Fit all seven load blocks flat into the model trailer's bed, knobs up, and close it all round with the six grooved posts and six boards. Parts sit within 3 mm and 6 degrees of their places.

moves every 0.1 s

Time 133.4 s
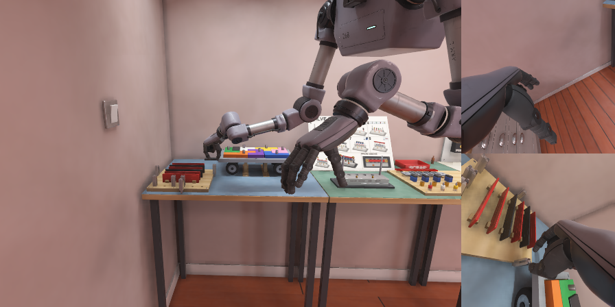C515 R483579555508594533412491547012t515527624i522565626m505544574r489540566l473538559e581521527 L545545377503600491599498512096t515512623i526395624m505394625r484394622l460398603e643519402

R500499501
hold
hold
hold
R500500499502498500500
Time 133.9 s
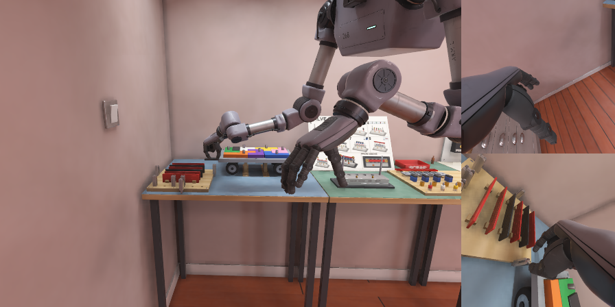C515 R483578556508594533412491547012t515527624i522565626m505544574r489540566l473538559e581521527 L545545377503600491599498512096t515512623i526395624m505394625r484394622l460398603e643519402

R500501498503496499500
R500502497505494499500
R500502496507493499500
R501502495508492499500
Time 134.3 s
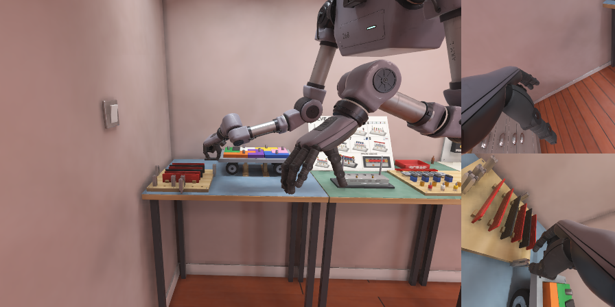C515 R483579555506591542408489538012t515527624i522565626m505544574r489540566l473538559e582521526 L546545377503600491599498512096t515512623i526395624m505394625r484394622l460398603e643519402

R501502496508492499500
R500501498506494499500
R499501498504496500500
R499500499502498500500
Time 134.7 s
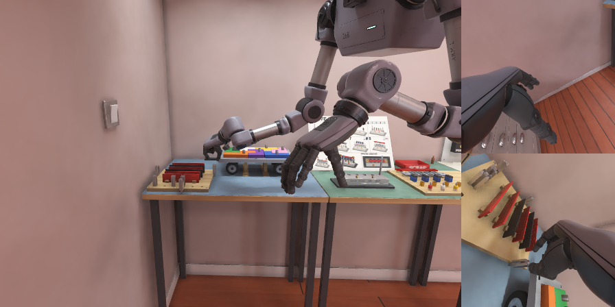C515 R483579554503587550405487529012t515527624i522565626m505544574r489540566l473538559e583521524 L545545377503600491599498512096t515512623i526395624m505394625r484394622l460398603e643519402

hold
hold
R500500500
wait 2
R501506503
R502513507500499500500
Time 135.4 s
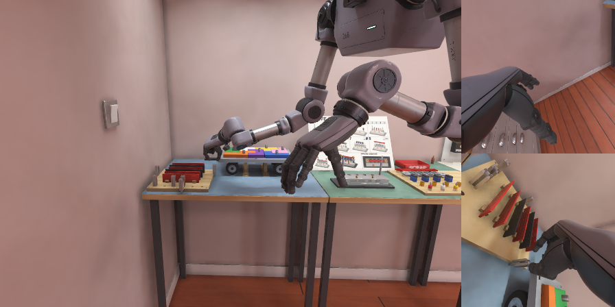C515 R483580554504587550405487529012t515527624i522565626m505544574r489540566l473538559e583521524 L545545377503600491599498512096t515512623i526395624m505394625r484394622l460398603e643519402

R501517510
R501518511
R500517510
R501514507
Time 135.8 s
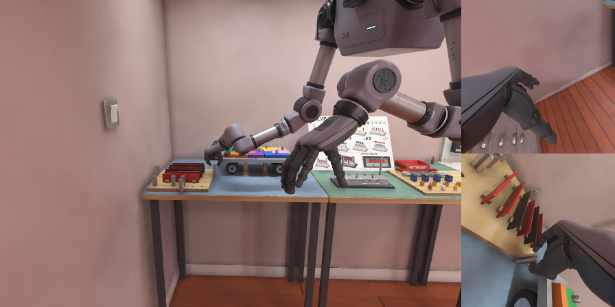C515 R483588559503587550405487529012t515527624i522565626m505544574r489540566l473538559e581521527 L545545377503600491599498512096t515512623i526395624m505394625r484394622l460398603e643519402

R501507504
hold
hold
R500500500t500503500i500498500
Rt500506500i499495500
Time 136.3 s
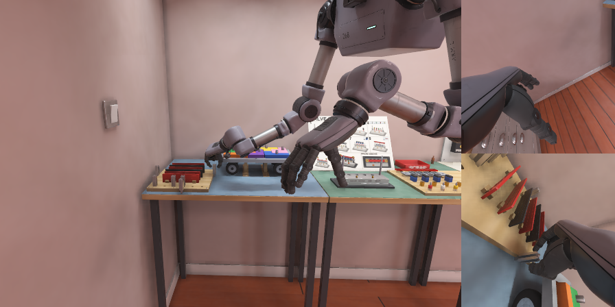C515 R484589560503587550405487529012t515527624i522565626m505544574r489540566l473538559e581521528 L546545377503600491599498512096t515512623i526395624m505394625r484394622l460398603e643519402

hold
Rt500505500i499495500
Rt500505500i499495500
Rt501501500i500498500
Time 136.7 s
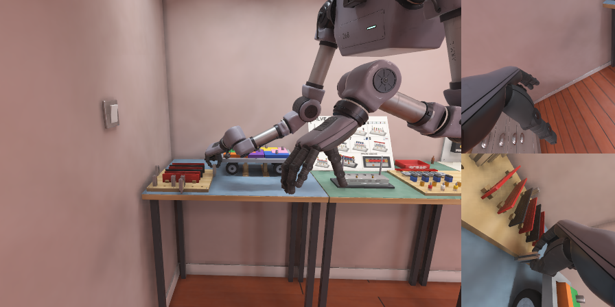C515 R484589560503587550405487529004t515533625i522560626m505544574r489540566l473538559e581521528 L545545377503600491599498512096t515512623i526395624m505394625r484394622l460398603e643519402

Rt501504498i500495498m500500499r500500499l500500499
Rt501509497i499491496m500500497r500500497l500500497
hold
Rm500500497r500500497
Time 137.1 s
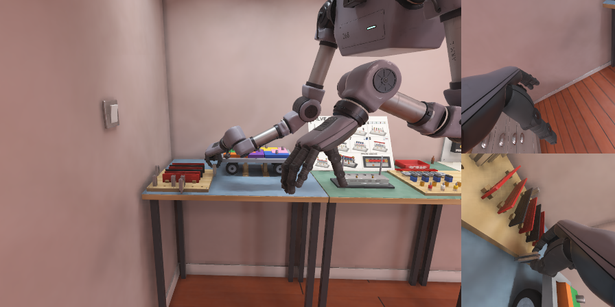C515 R484589560503587550405487529002t514534624i521558625m505544572r489540564l473538557e581521528 L546545377503600491599498512096t515512623i526395624m505394625r484394622l460398603e643519402

Rm500500497r500500497l500500498
Rt502509498m500500497l500500498
Rm500500497r500500497l500500498
R500499499m500500497l500501498
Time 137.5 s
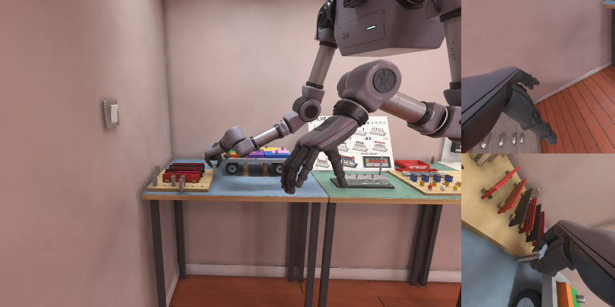C515 R484589560503587550405487529002t514534624i521559625m505544568r489540560l473538555e581521528 L546545377503600491599498512096t515512623i526395624m505394625r484394622l460398603e643519402

R504496495m500500497r500501497l500501498
R508491490
R509481488m500500497r500501498l500501498
R507471487
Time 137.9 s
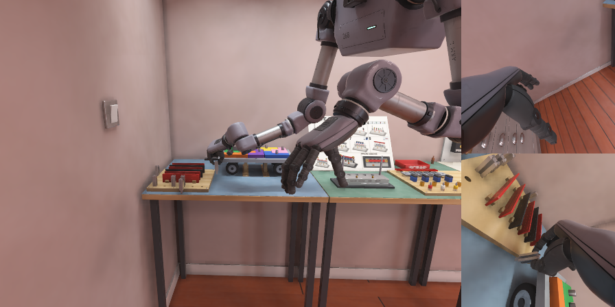C515 R487583555503587550405487528002t514534624i521559625m505544564r488541557l473539552e585522526 L546545377503600491599498512096t515512623i526395624m505394625r484394622l460398603e643519402

R506465487
R506464487m500501499r500501499l500501499
R505471489
R503481493
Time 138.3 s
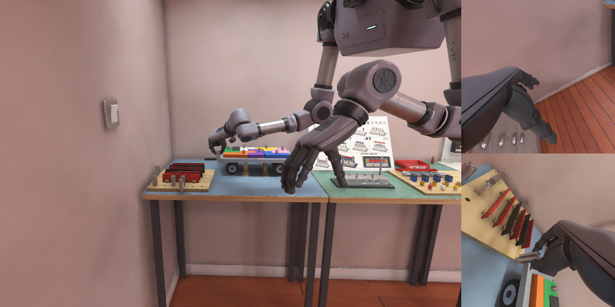C515 R489570550503587550405487528002t514534624i521559625m505545563r488542556l472540551e591523523 L545545377503600491599498512096t515512623i526395624m505394625r484394622l460398603e643519402

R501490497
hold
hold
hold
R500494502
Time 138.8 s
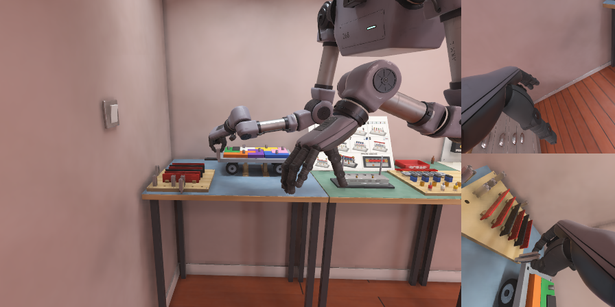C515 R489568550503587550405487529002t514534624i521559625m505545563r488542556l472540551e591523522 L546545377503600491599498512096t515512623i526395624m505394625r484394622l460398603e643519402

R501488505
R503485514500500501500
R505486523501501501500
R505494527501501501500t503508497r500501500
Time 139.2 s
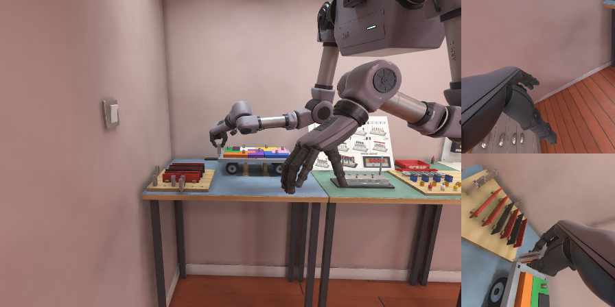C515 R490563555503586550405486529002t514534624i521559625m505545563r488542556l472540551e593522528 L546545377503600491599498512096t515512623i526395624m505394625r484394622l460398603e643519402

R504501525
R503508516501500501500
R502511507
R501508501
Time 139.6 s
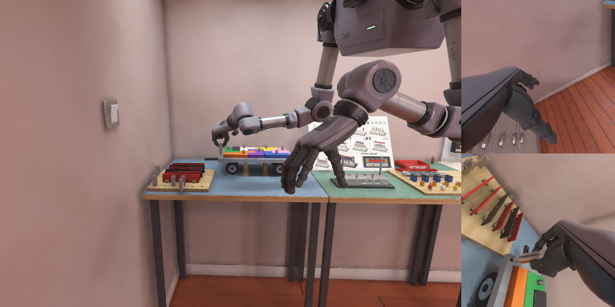C515 R492565563502586551406485529003t515534624i521559625m505545563r488543556l472540551e595521534 L546545377503600491599498512096t515512623i526395624m505394625r484394622l460398603e643519402

hold
hold
hold
hold
R499501500500499501500
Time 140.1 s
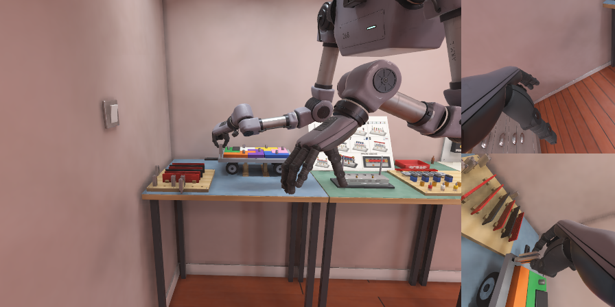C515 R492566563502586551406484529003t515534624i521559625m505545563r488543556l472540551e595521534 L546545377503600491599498512096t515512623i526395624m505394625r484394622l460398603e643519402

R499502500500497501500
R500503501
R500503501
R500503500
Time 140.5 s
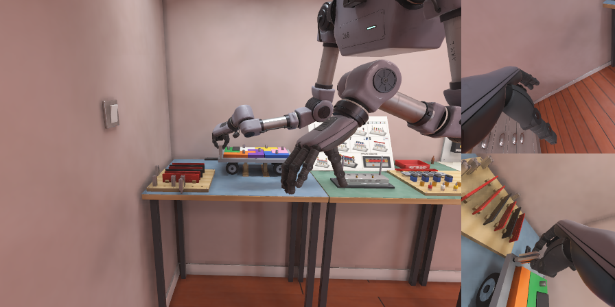C515 R491567563500586551405484527003t515534624i521559625m505545563r488543556l472540551e596521535 L546545377503600491599498512096t515512623i526395624m505394625r484394622l460398603e643519402

R500502499
R500503500
R500503500
R500502500
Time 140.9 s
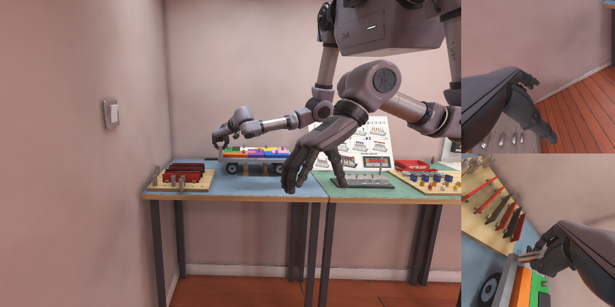C515 R491568563500586551405484527003t515534624i521559625m505545563r488543556l472540551e595521534 L545545377503600491599498512096t515512623i526395624m505394625r484394622l460398603e643519402

hold
hold
hold
R500503500
R500506500
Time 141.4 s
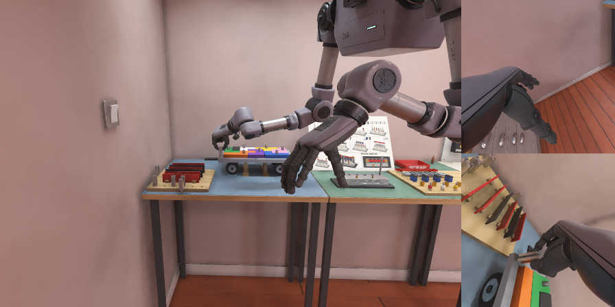C515 R491569563500586551405484527003t515534624i521559625m505545563r488543556l472540551e595521534 L545545377503600491599498512096t515512623i526395624m505394625r484394622l460398603e643519402

R500507500
R500507500
hold
hold
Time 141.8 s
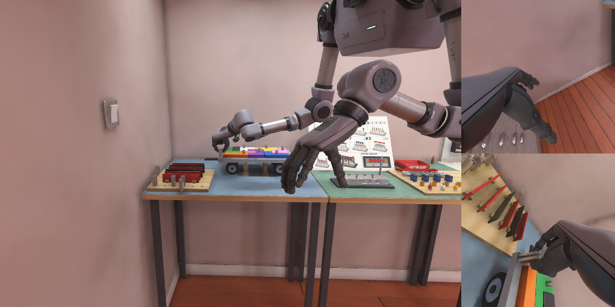C515 R491571563500586551405484527003t515534624i521559625m505545563r488543556l472540551e595521534 L545545377503600491599498512096t515512623i526395624m505394625r484394622l460398603e643519402

hold
Rt501504499i500496499
Rt500501500i500499500
Rt500499500i500501500
hold
Rt500499500i500501500
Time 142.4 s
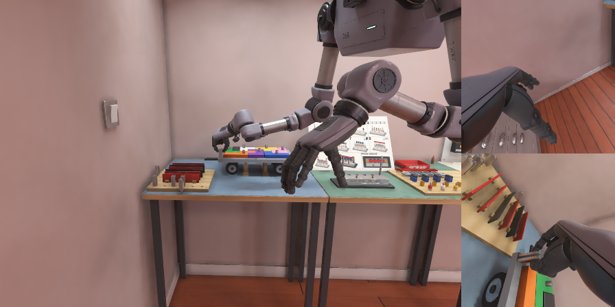C515 R491571563500586551405484527005t515533624i522561626m505545563r488543556l472540551e595521534 L545545377503600491599498512096t515512623i526395624m505394625r484394622l460398603e643519402

Rt500499500i500501500
Rt500496500i500504500
hold
Rm500499502r500499502l500499502
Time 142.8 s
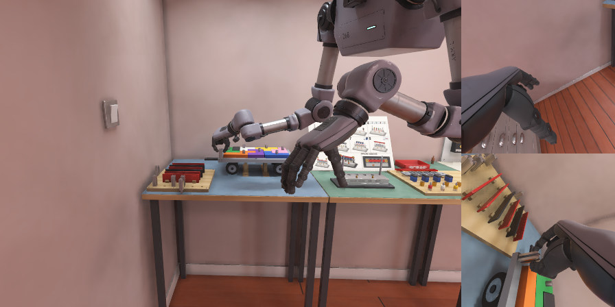C515 R491571563500586551405484527009t514530624i522564626m505545563r488543556l472540551e595521534 L546545377503600491599498512096t515512623i526395624m505394625r484394622l460398603e643519402

Rm500499506r500498505l500499504
Rt500499500i500501500m500498507r500497507l501498505
Rm500499507r500498507l500498505
Rm500500505l500499504
